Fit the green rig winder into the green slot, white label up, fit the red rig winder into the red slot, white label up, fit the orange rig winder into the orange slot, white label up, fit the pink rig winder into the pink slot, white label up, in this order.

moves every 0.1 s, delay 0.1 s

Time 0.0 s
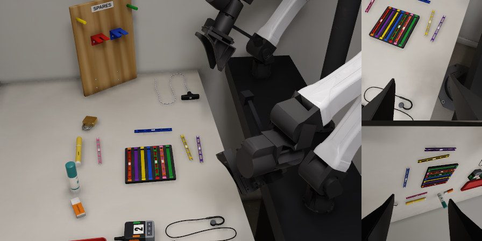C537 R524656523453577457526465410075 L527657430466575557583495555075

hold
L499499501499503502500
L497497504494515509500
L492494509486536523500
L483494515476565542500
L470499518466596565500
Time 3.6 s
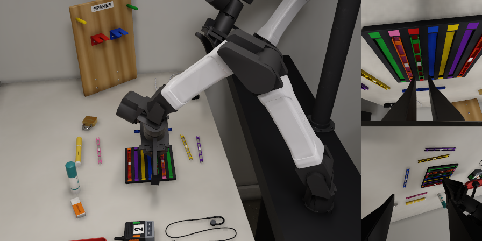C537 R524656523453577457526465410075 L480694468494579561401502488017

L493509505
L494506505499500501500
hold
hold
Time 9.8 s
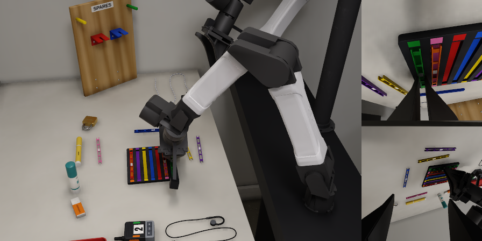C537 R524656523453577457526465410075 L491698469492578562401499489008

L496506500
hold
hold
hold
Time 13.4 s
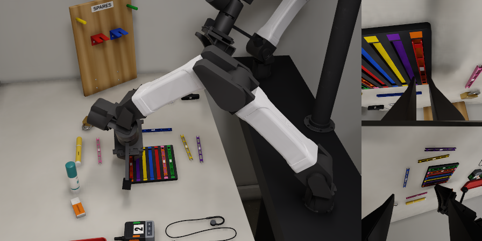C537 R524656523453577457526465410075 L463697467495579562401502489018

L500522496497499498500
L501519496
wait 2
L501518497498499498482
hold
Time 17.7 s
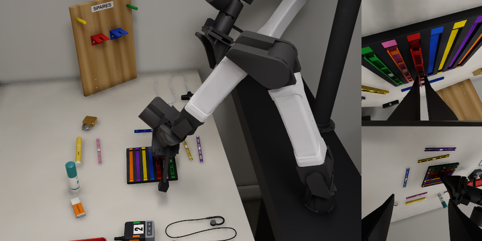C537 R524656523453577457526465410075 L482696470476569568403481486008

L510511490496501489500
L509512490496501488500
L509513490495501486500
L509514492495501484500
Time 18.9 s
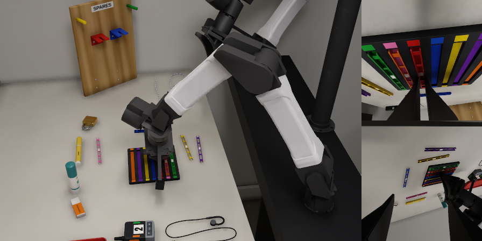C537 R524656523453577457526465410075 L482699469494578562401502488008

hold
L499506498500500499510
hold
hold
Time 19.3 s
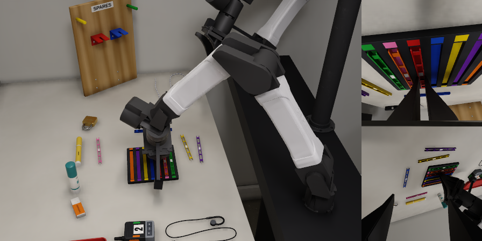C537 R524656523453577457526465410075 L482699469494578562401502488010

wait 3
L494492502501500502500
L491480505502500504500
L491475505
L494472504
L505474503499499502500
L515478502497498501500
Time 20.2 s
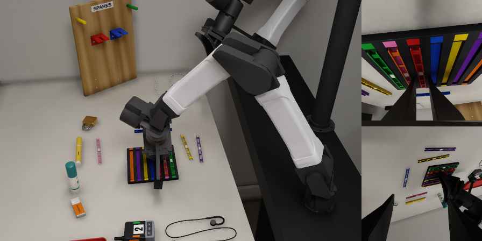C537 R524656523453577457526465410075 L482698469494578562401502488018

L516485503497498502500
L516494504498499502500
L514502504
L507503502499499501500
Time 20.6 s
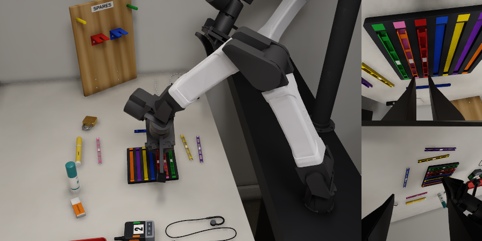C537 R524656523453577457526465410075 L485693470493579561401501488018

L502499502
hold
hold
L500496502
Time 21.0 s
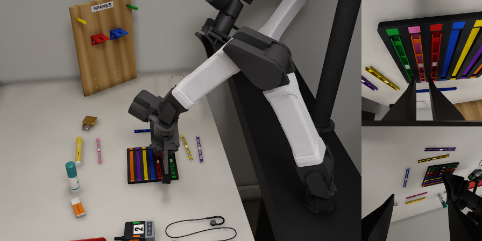C537 R524656523453577457526465410075 L487695470494579561401502487018

L500498502500500502500
L499506500499501502500
L498514499498502501500
L499519498
L501523497497502499500
L503524496497501498500
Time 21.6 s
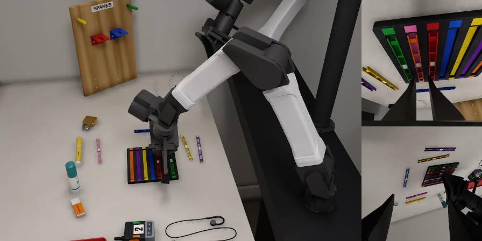C537 R524656523453577457526465410075 L486696470493579561401501488018

L504521496497501497500
L503516497
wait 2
L502513497498501499482
hold
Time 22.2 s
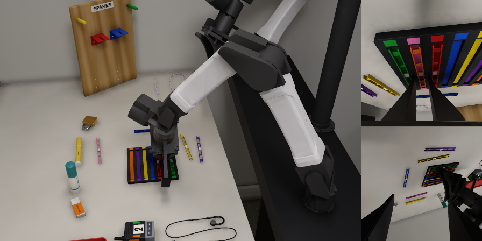C537 R524656523453577457526465410075 L487699470495580560401502488018

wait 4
L497497501500500502500
L492482504502500504500
L492475504
L490469504
L477460505505501510500
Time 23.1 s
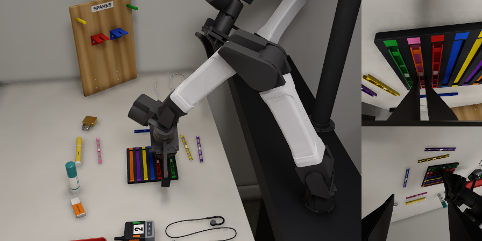C537 R524656523453577457526465410075 L486698470495580560401502488008

L459454505508501518500
L442464503510501523500
L430477499511500526500
L427488496511499526500
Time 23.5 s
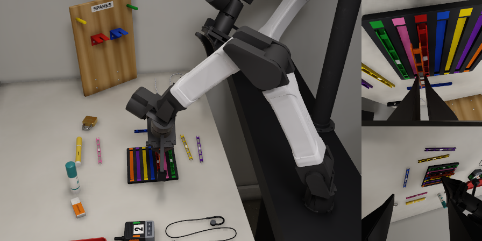C537 R524656523453577457526465410075 L482692471490577562401496488008

L432497496510499524500
L449508497
L467515498505500511500
L480514499503501506500
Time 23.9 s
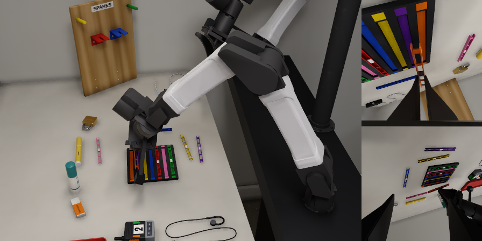C537 R524656523453577457526465410075 L465690468473569567404478484008

L487509500502501504500
L490505500502501503500
L492503500502501502500
hold
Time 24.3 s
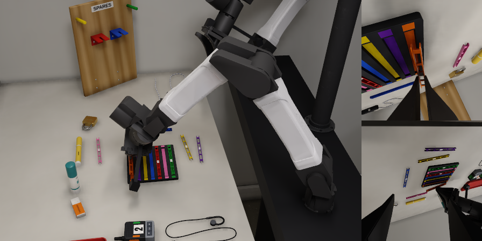C537 R524656523453577457526465410075 L462693467471567568405475484008

hold
L496507499501501499500
L499511498500501497500
L500513498499501496500
L500514497499500495500
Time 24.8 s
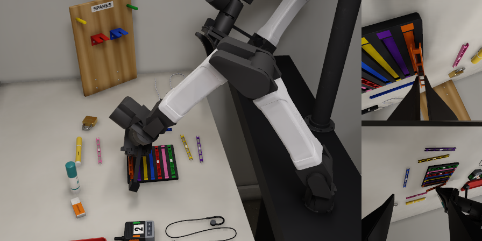C537 R524656523453577457526465410075 L462694467471567568404475484008

L502514497499501494500
L504514498499501493500
L507513498499501492500
L510512497499501491500
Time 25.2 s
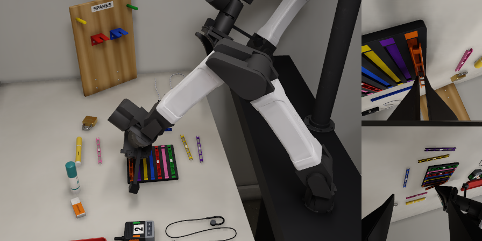C537 R524656523453577457526465410075 L462696467473569568404478484008

L513512496499501490500
L515513494498501488500
L514513492497501487500
L512514490497501486500
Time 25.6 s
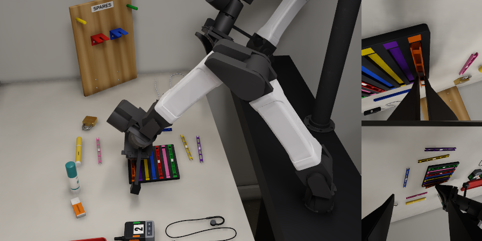C537 R524656523453577457526465410075 L464697467477571567403482485008

L510514489496501486500
L509515490496501485500
L508515492496501485500
L508515494496501485500
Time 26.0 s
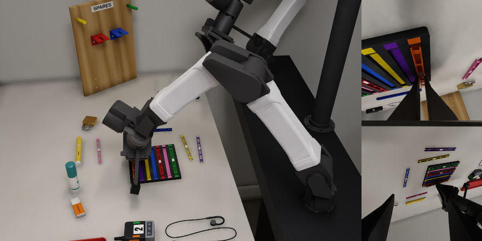C537 R524656523453577457526465410075 L465697466482574565402489486008

L508514494496501486500
L508514494496501486500
L507513494497501487500
L506513495497501487500
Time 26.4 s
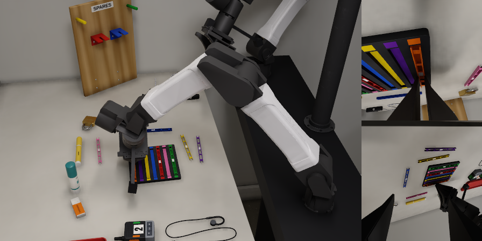C537 R524656523453577457526465410075 L464698466489577563401498486008

L502511496498501491500
L497510498499501494500
L496509498500501497500
hold
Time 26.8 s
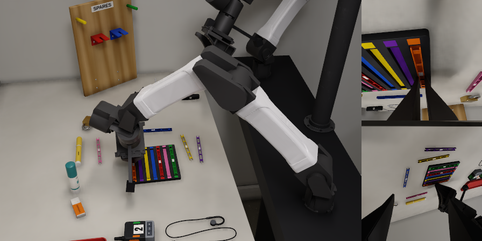C537 R524656523453577457526465410075 L464698466495579562401505486008

hold
L499509497
hold
L499509497500501499510
hold
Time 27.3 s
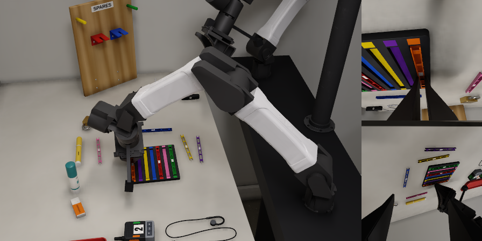C537 R524656523453577457526465410075 L463698466496579562401505486008

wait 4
L495495500501500501500
L492483502502500503500
L492476502
L492474503
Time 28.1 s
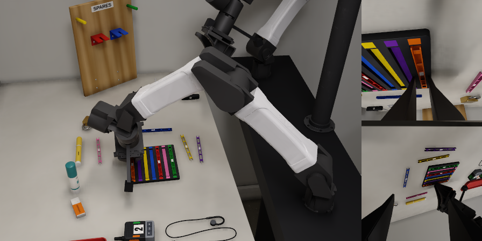C537 R524656523453577457526465410075 L463698466496579562401505487018

L493479506501499501500
L491485510500497500500
L480488519501496502500
L468491527502494506500
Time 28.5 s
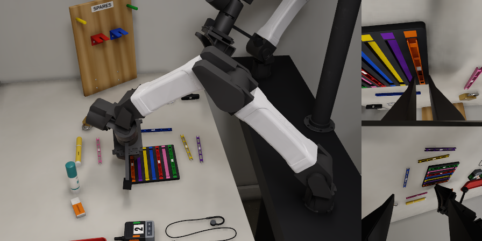C537 R524656523453577457526465410075 L462696467495578562401504487018

L457497535503493509500
L453506539504494510500
L453516539504494510500
L454520535503495510500
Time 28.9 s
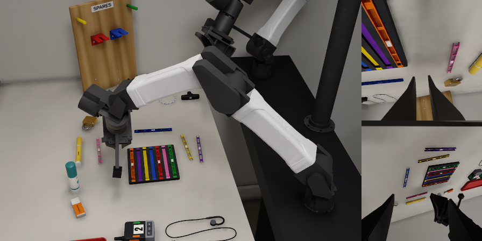C537 R524656523453577457526465410075 L452690474486575564402497483018

L460521529503495509500
L468521523502496508500
L476520518
L483519515501498504500
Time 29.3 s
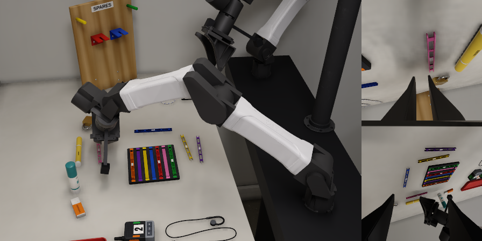C537 R524656523453577457526465410075 L441694483478571567403489480018

L487518512
L492516510
L496515507
L498513506
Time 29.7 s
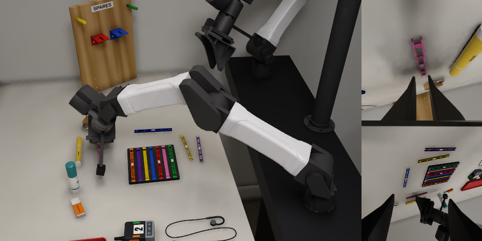C537 R524656523453577457526465410075 L437697486475570567403486478018

hold
hold
L499508497496499501500
L500506489492499501500
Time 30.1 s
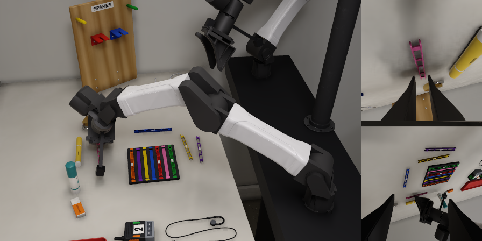C537 R524656523453577457526465410075 L437698486475570567403486478018

L500506487
L501506488492500500500
hold
L501503495496500500500
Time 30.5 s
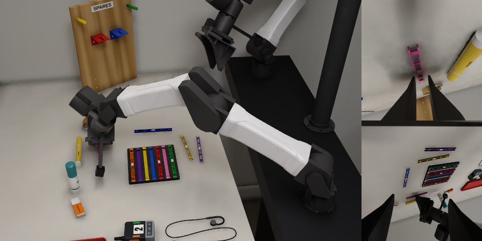C537 R524656523453577457526465410075 L436699484473572564404484478018

L500501497
hold
hold
L499500499499501501482
